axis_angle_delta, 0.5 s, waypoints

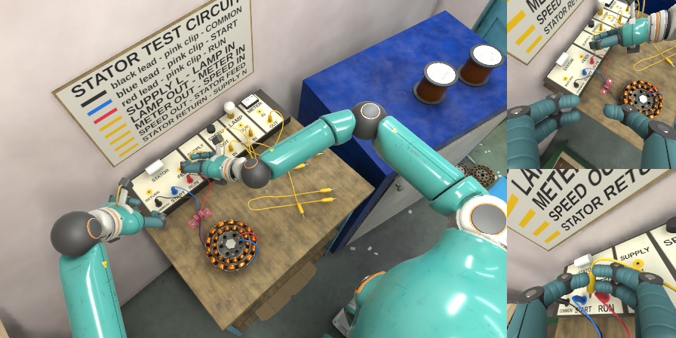R 719 41 109, 86 26 -44, -4 -83 -56, 3, tips 0 -11 129, 12 9 130, -12 10 131. L 637 214 216, 23 -46 -86, -92 -39 -4, 29, tips 0 24 130, 12 -23 131, -12 -22 131. Base. Camera 253 241 942, 34 -32 -88, -73 -68 -3

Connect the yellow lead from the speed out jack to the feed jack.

right position: 4.5 1.7 0.0; rotation: -0.70 -0.65 0.29 32.5; gripper: 0.0; thumb: 0.0 1.9 -1.4; index: 0.0 -1.6 -1.0; middle: 0.0 -1.7 -1.1
left position: 0.0 0.0 0.0; gripper: 2.9; thumb: 0.0 0.0 0.0; index: 0.0 0.0 0.0; middle: 0.0 0.0 0.0
base: 0.0 0.0 0.0
